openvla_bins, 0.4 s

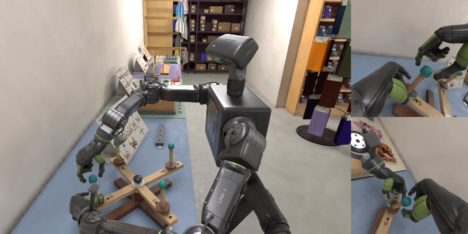R -299 214 806, -2 91 41, -83 22 -51, 26, tips 15 18 125, 15 75 125, 7 44 74, -10 40 66, -22 39 59. L -302 286 823, 14 2 99, 99 8 -14, 24, tips 15 -19 125, 15 -74 126, 6 -43 74, -10 -40 66, -21 -39 60. Base. Camera 772, 1 -91 -42

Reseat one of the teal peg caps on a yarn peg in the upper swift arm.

128 134 131 128 128 128 68 128 128 128 128 128 128 128 128 128 128 128 128 128 128 128 129 128 135 128 128 128 64 128 128 128 128 128 128 128 128 128 128 128 128 128 128 128 128 128 128
